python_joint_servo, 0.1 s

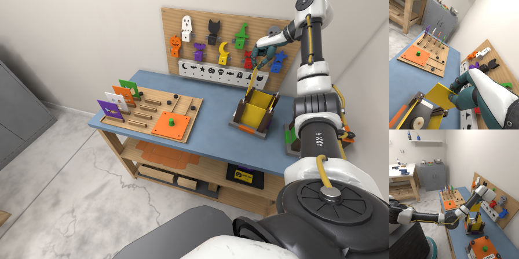R joints 56 57 66 72 -101 -42, 494 -572 305, 5 5 -100, 86 51 7, 0, tips 16 40 123, 24 52 125, 7 52 124, -10 40 60, -20 38 54. Torso joints 346. Base. Head -29 49. Camera 78 -44 641, 55 -31 -78, -48 -88 1
arm.servo_j([0.984, 0.999, 1.151, 1.265, -1.756, -0.729])
arm.gripper.move(0.000)
arm.move_thumb(0.016, 0.040, 0.123)
arm.move_index(0.024, 0.052, 0.125)
arm.move_middle(0.007, 0.052, 0.124)
arm.move_ring(-0.010, 0.040, 0.060)
arm.move_little(-0.020, 0.038, 0.054)
torso.move(0.346)
base.move(0.000, 0.000, 0.000)
head.move(-0.499, 0.851)

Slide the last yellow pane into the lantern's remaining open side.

arm.servo_j([0.952, 1.004, 1.146, 1.278, -1.737, -0.755])
arm.move_thumb(0.020, 0.072, 0.106)
arm.move_index(0.019, 0.034, 0.116)
arm.move_middle(0.005, 0.037, 0.115)
arm.move_little(-0.020, 0.039, 0.054)
head.move(-0.500, 0.848)
